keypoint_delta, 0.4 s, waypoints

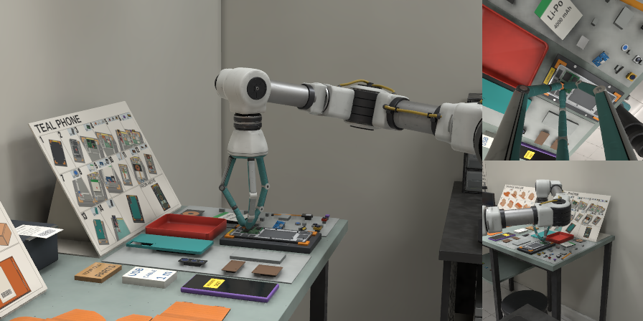R 15 438 1553, 0 100 0, 95 0 -31, 6, tips 0 -8 199, 8 4 200, -9 5 200. Base. Camera 476, 0 19 98, 100 0 0

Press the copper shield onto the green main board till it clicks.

R500506500505501499494501502t500506498i491495497m508495497 B500500500
